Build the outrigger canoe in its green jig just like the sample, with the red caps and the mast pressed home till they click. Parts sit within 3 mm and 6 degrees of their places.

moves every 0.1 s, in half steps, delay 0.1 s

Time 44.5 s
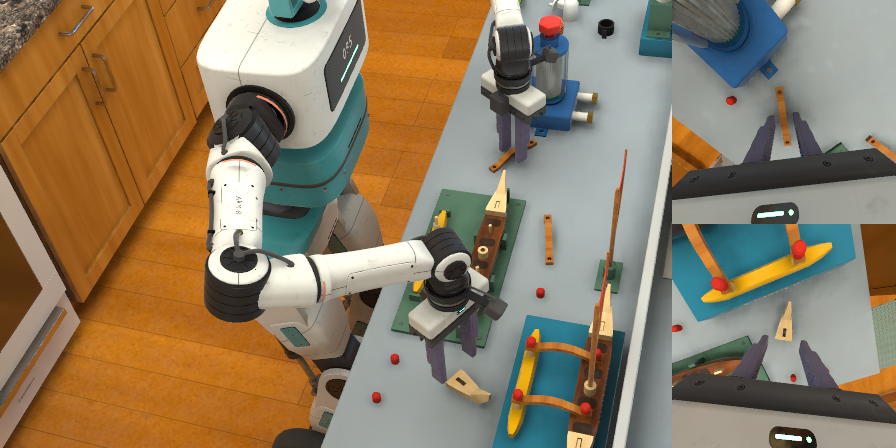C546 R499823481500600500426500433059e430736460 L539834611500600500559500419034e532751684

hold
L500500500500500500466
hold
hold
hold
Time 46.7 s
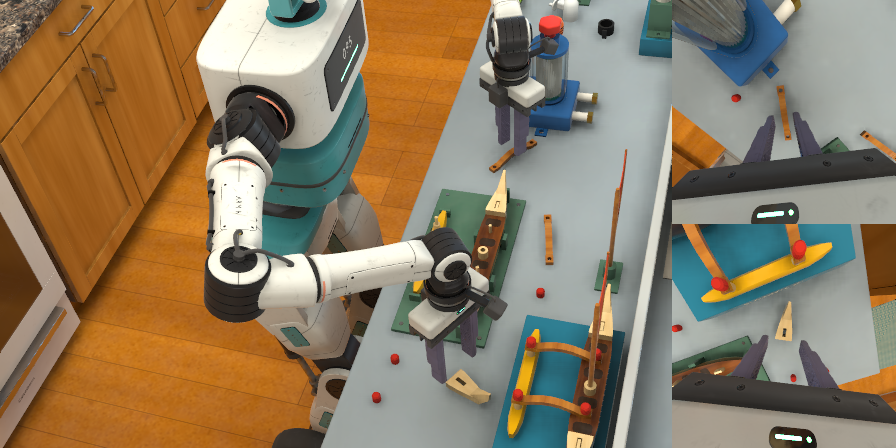C546 R499823481500600500426500433059e430736460 L538827611500600500559500419034e532748685

hold
hold
L502512498
L502526498
L502532498
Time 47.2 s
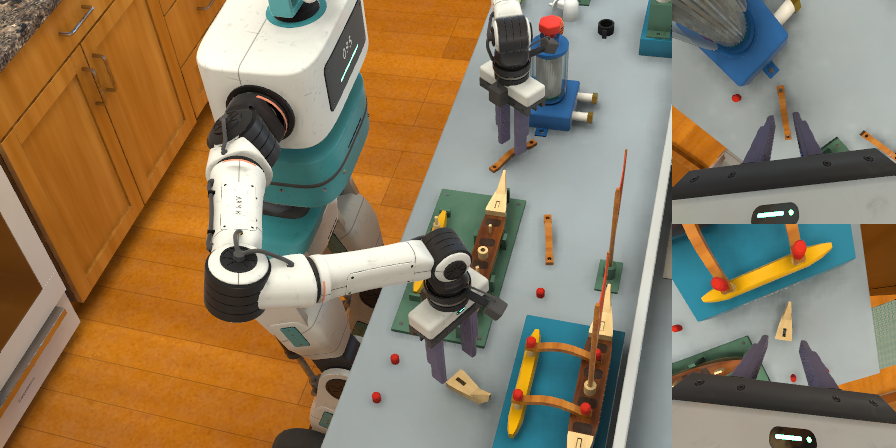C546 R499823481500600500426500433059e430736460 L539829611500600500559500419034e532749685

L500528500
L500516500
hold
hold
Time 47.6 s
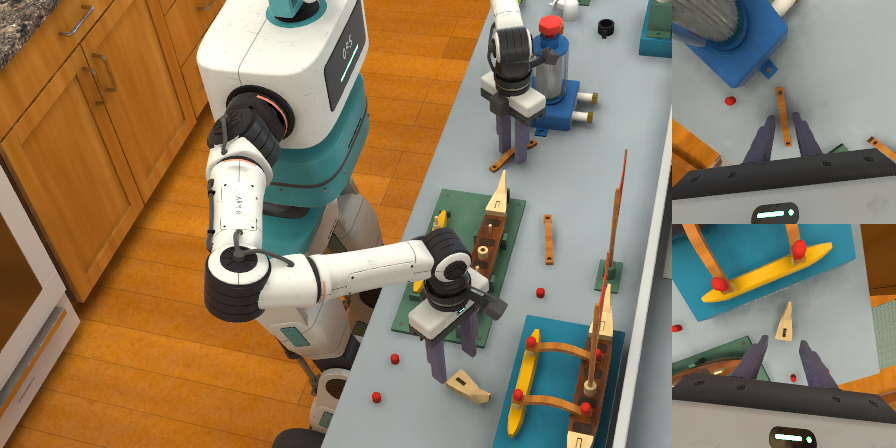C546 R499823481500600500426500433059e430736460 L539834611500600500559500419034e532751684

L498500500500500500466
hold
L500500500
hold
hold
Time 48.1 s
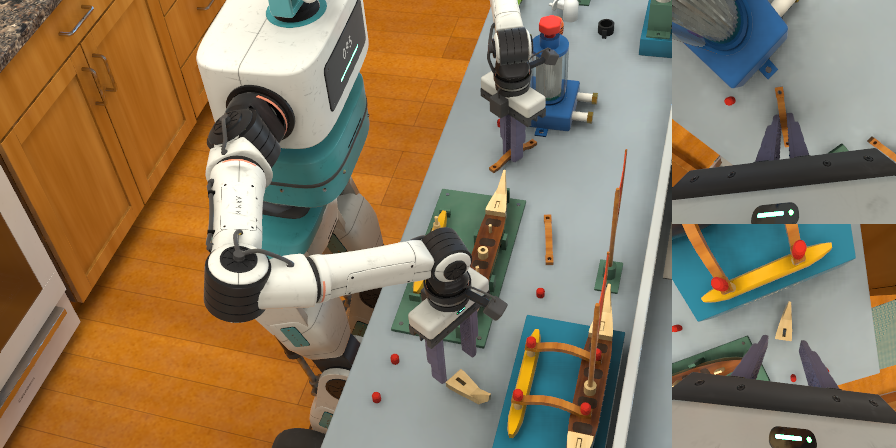C546 R499823481500600500426500433059e430736460 L539834611500600500559500419011e532751684

hold
hold
hold
L500500500500500500523
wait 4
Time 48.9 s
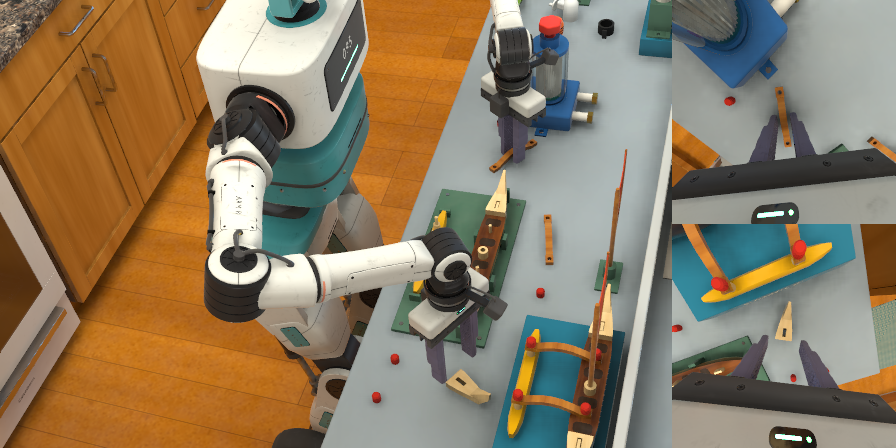C546 R499823481500600500426500433059e430736460 L539834611500600500559500419034e532751684

hold
L500494500
L498482502
L498472502
L498470502
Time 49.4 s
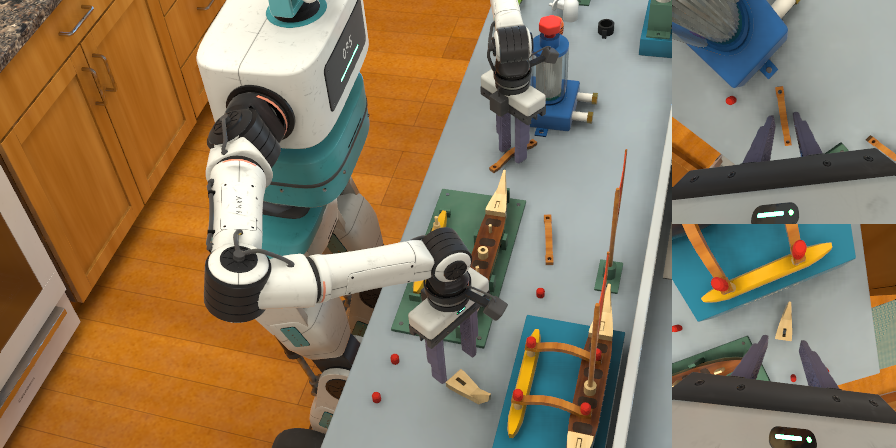C546 R499823481500600500426500433059e430736460 L538831611500600500559500419034e532749685

L500478502
L500490500
hold
hold
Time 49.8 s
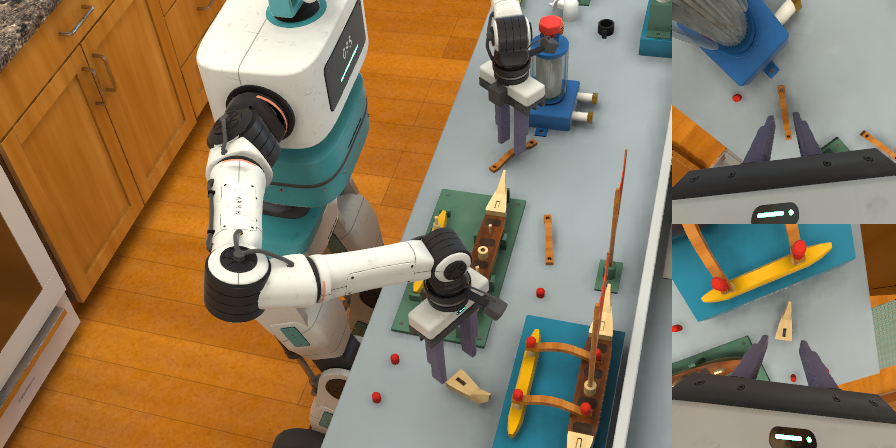C546 R499823481500600500426500433059e430736460 L538827611500600500559500419034e532748685

hold
L502512498e501500496
L504526499e500506498
L504532499e500512500
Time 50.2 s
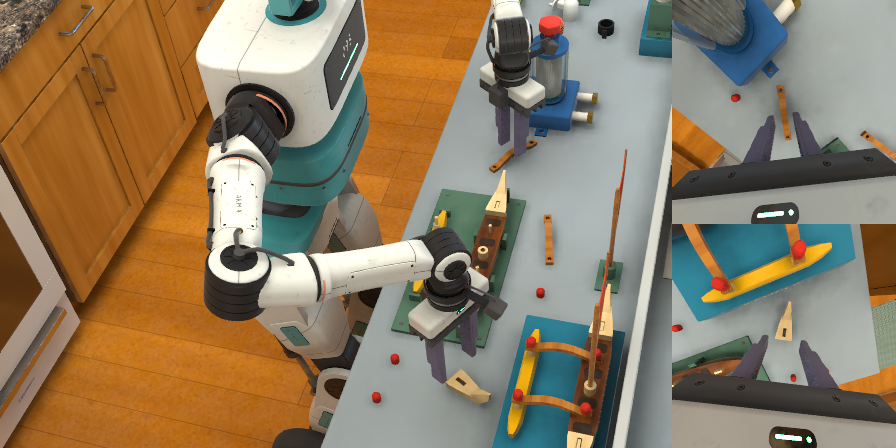C546 R499823481500600499426500433059e430734460 L539830611500600500559500420034e532749685

L500528500e500512500
L500516500e500506502
hold
hold
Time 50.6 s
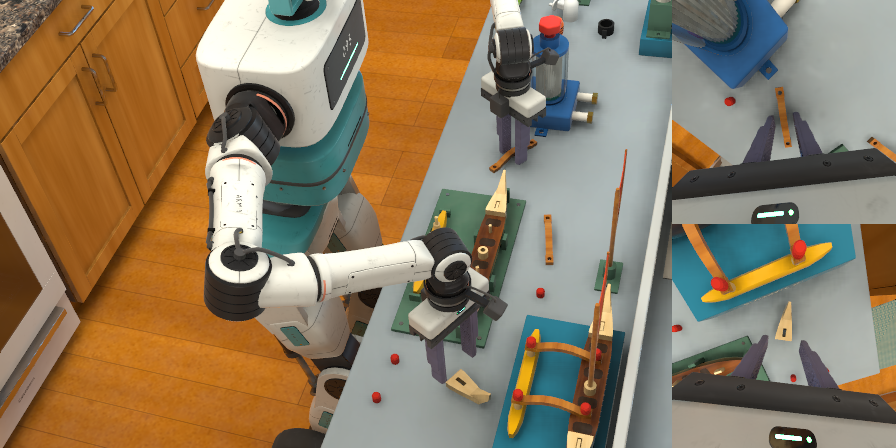C546 R499823481500600500426500433059e430735460 L539834611500600500559500419034e532750684

L500498498500500500466
hold
L500500500
hold
hold
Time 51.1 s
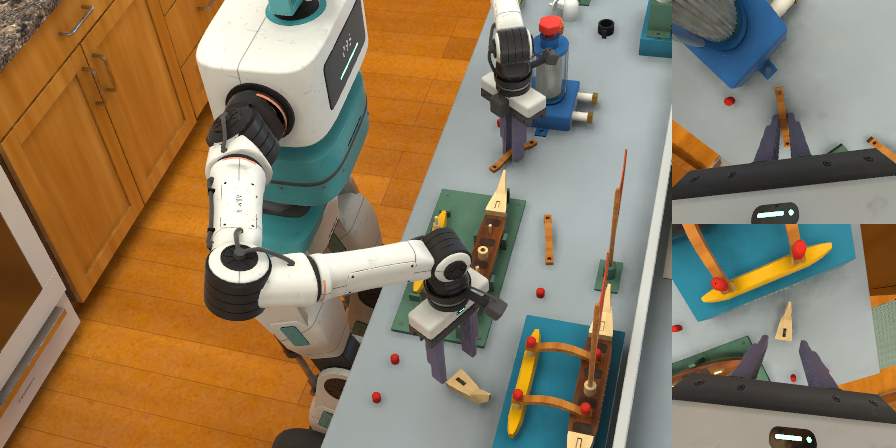C546 R499823481500600500426500433059e430735460 L539834611500600500559500419011e532750684

hold
hold
hold
L500500500500500500523
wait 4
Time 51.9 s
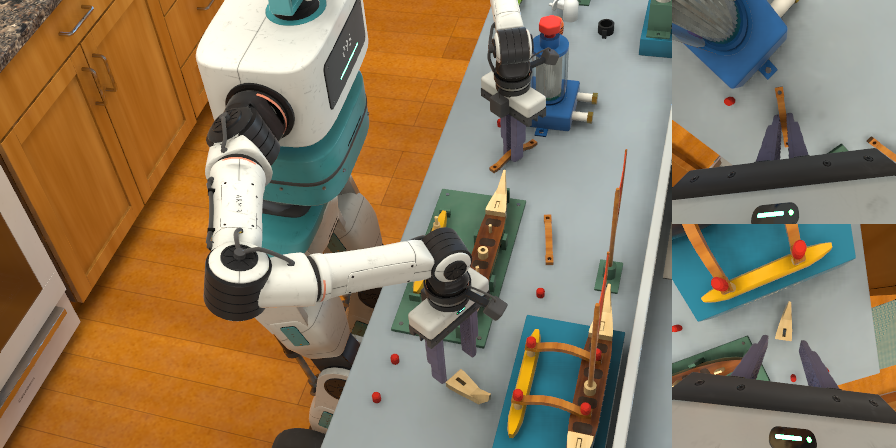C546 R499823481500600500426500433059e430735460 L539834611500600500559500419032e532750684

hold
L500494500
L498482502
L498472502
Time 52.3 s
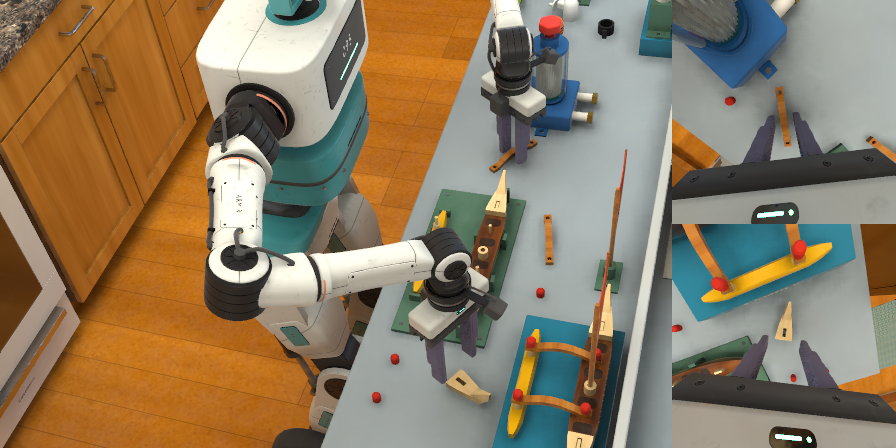C546 R499823481500600500426500433059e430735460 L539832611500600500559500419034e532750685

L498470502
L498478502
L500490502
hold
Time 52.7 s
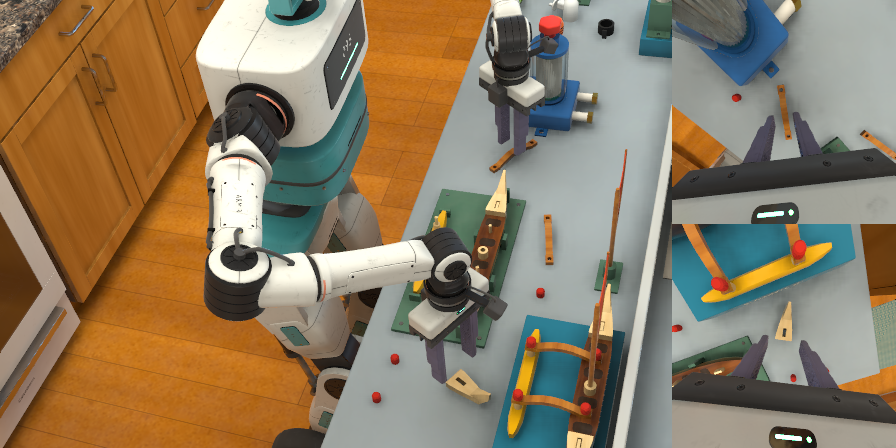C546 R499823481500600500426500433059e430735460 L538827611500600500559500419034e532748685

hold
hold
L502512498
L503526496
L502530498
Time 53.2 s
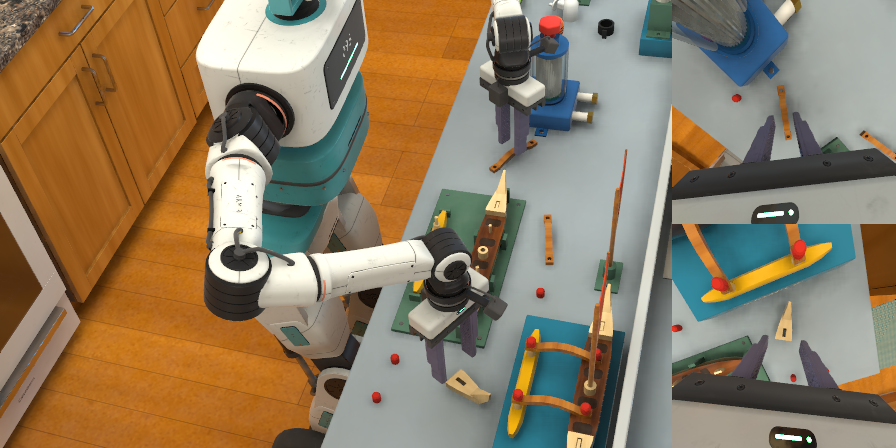C546 R499823481500600500426500433059e430735460 L539829611500600500559500419034e532749685

L500528498
L500516498
L500506500
hold
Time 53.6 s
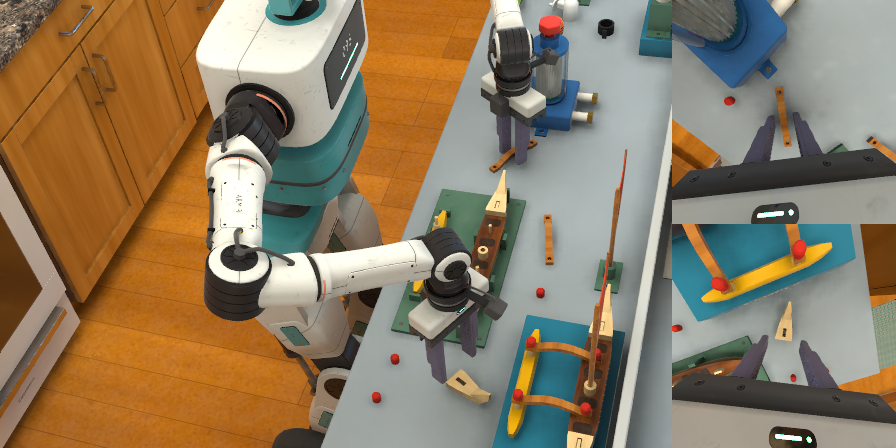C546 R499823481500600500426500433059e430735460 L539834611500600500559500419034e532751684

L500500502500500500466
hold
hold
hold
hold
